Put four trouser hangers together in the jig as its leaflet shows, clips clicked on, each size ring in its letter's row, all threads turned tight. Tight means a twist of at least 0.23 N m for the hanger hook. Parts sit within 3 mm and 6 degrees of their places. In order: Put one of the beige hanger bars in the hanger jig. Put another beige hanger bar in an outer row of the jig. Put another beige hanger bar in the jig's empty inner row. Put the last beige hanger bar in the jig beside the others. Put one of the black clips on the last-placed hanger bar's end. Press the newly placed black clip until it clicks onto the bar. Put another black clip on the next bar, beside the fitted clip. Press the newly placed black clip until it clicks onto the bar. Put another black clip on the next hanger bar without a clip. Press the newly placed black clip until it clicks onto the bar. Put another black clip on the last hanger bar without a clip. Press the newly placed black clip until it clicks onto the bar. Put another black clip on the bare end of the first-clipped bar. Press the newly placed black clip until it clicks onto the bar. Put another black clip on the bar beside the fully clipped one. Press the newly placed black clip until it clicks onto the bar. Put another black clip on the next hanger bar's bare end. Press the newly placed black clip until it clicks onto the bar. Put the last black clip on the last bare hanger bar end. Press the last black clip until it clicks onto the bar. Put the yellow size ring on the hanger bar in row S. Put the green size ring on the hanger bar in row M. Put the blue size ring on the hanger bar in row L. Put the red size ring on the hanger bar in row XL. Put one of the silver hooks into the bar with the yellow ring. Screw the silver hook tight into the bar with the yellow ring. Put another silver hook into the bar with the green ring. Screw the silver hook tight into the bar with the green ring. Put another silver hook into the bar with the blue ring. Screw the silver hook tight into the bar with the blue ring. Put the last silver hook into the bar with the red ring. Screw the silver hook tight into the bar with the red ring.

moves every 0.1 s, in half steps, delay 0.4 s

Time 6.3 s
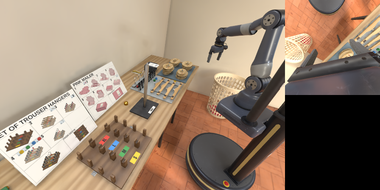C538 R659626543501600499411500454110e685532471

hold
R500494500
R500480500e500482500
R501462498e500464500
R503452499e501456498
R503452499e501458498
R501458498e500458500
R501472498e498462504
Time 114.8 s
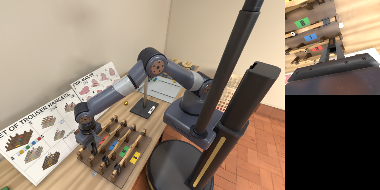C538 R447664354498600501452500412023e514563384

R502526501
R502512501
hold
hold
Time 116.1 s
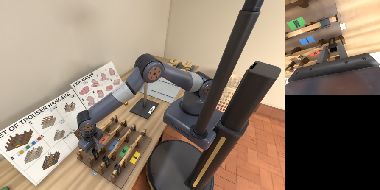C538 R447674354498600501452500412034e512568383

R514474523502500494525
R522482540502500496500
R528492553501500498525
R529500555
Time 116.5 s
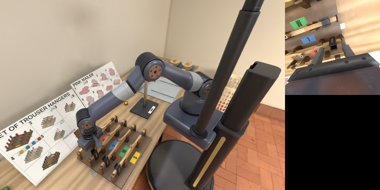C538 R448670355500600502452502412068e513566384

R523502542500500500516
R513500521
hold
hold
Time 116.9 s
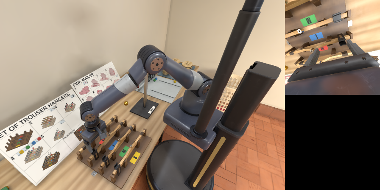C538 R453668364502600502452503412101e515559389

R502506501
R501520503
R501524503
hold
R502510501
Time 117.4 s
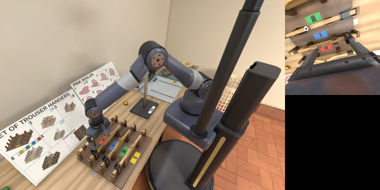C538 R454668367502600502452503412109e515557390

hold
hold
R502496501
R502480505502500501497
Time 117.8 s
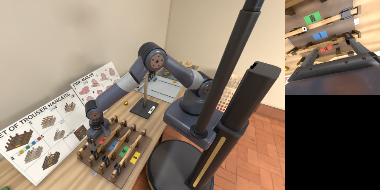C538 R454670367502600502452503412110e514559390

R500458526
R500446552500500500495
R499456591
R503474618500500500494
R503484632
R507486633500500500495
